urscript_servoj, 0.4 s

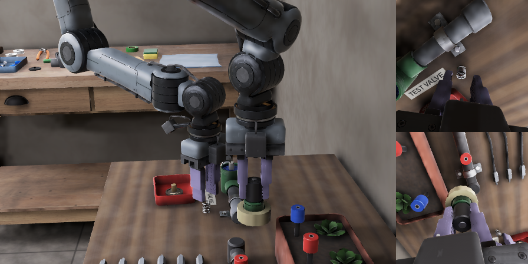R joints 71 44 -101 95 -66 -15 -125, 444 -254 149, 0 0 -100, -99 11 0, 27. L joints 7 -7 -43 76 12 -86 -14, 370 -52 49, 0 0 -100, -71 -70 0, 32. Torso joints 649. Base. Camera 323 -1072 555, 3 94 -34, 100 -4 -2
servoj([1.2431, 0.7761, -1.7703, 1.6533, -1.1554, -0.2615, -2.1861]) # right
rq_move(182) # right
servoj([0.1148, -0.1262, -0.7512, 1.3344, 0.2094, -1.5045, -0.2458]) # left
rq_move(169) # left
set_torso([0.649])
set_base([0.000, 0.000, 0.0000])

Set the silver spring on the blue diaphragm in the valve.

rq_move(209) # right
servoj([0.1130, -0.1303, -0.7429, 1.3152, 0.2045, -1.4830, -0.2493]) # left
